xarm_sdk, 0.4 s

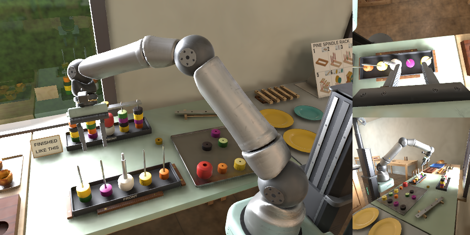R 452 -352 196, 1 50 -87, 100 -2 0, 49. Base. Camera 467 358 718, -31 -79 -53, -93 36 1
arm.set_servo_cartesian([452.4, -351.5, 195.9, 179.7, -29.8, 89.3])
arm.set_gripper_position(377)
base.move(0.0, 0.0, 0.0)

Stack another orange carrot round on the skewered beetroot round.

arm.set_servo_cartesian([356.3, -338.4, 213.2, 180.0, -29.8, 87.2])
base.move(0.0, 0.1, 0.0)
